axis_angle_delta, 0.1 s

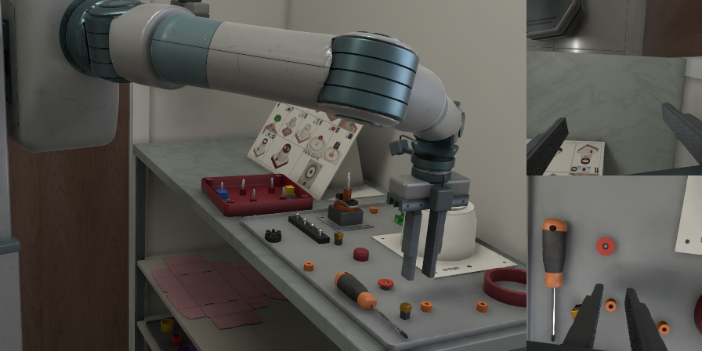R 482 -519 62, 0 1 -100, 97 -24 0, 30. L 595 445 267, 0 0 -100, 0 100 0, 128. Base. Camera -430 -1273 554, 58 76 -28, 81 -59 5

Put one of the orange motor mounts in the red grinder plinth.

right position: -1.0 -3.4 -1.1; rotation: -0.09 0.06 -0.99 4.5
left position: 0.0 0.0 0.0
base: 0.0 0.0 0.0
